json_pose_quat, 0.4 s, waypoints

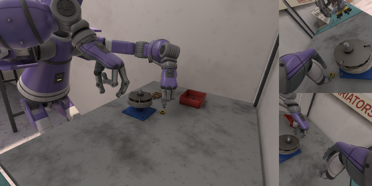R 561 -135 160, 0 0 -100, 94 34 0, 38, tips 15 20 124, 24 73 126, 6 73 126, -10 41 66. L 628 105 51, 1 0 -100, -50 86 0, 15, tips 15 -26 125, 15 -68 125, 7 -43 74, -10 -40 66. Base. Camera 863 -443 327, -51 78 -37, 83 56 4
{"right": {"position": [0.561, -0.135, 0.160], "rotation": [0.001, -0.575, -0.818, -0.001], "gripper": 0.038, "thumb": [0.015, 0.020, 0.124], "index": [0.024, 0.073, 0.126], "middle": [0.006, 0.073, 0.126], "ring": [-0.010, 0.041, 0.066]}, "left": {"position": [0.628, 0.105, 0.051], "rotation": [0.003, -0.261, 0.965, 0.000], "gripper": 0.015, "thumb": [0.015, -0.026, 0.125], "index": [0.015, -0.068, 0.125], "middle": [0.007, -0.043, 0.074], "ring": [-0.010, -0.040, 0.066]}, "base": [0.000, 0.000, 0.000]}

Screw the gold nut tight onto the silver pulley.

{"right": {"gripper": 0.039, "thumb": [0.015, 0.020, 0.125], "middle": [0.006, 0.074, 0.126]}, "left": {"position": [0.628, 0.105, 0.017], "rotation": [0.002, -0.240, 0.971, -0.001], "gripper": 0.014, "thumb": [0.015, -0.028, 0.124]}}
